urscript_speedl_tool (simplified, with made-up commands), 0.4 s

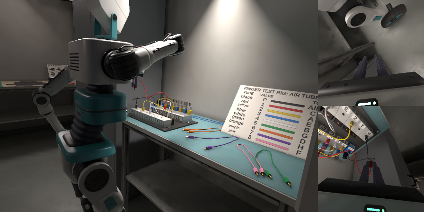R -159 146 1280, -4 75 66, -99 -14 10, 12. L -468 694 1182, 51 85 13, -84 52 -16, 30. Base. Camera 1207, 1 21 98, 100 -5 0

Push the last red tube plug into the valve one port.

right: speedl(in_tool([0.203, -0.094, 0.015, 0.43, 0.12, 0.11]), a=5)
right: rq_move(255)
left: speedl(in_tool([0.000, 0.000, 0.000, 0.00, 0.00, 0.00]), a=5)
left: rq_move(196)
set_base([0.000, 0.000, 0.000])
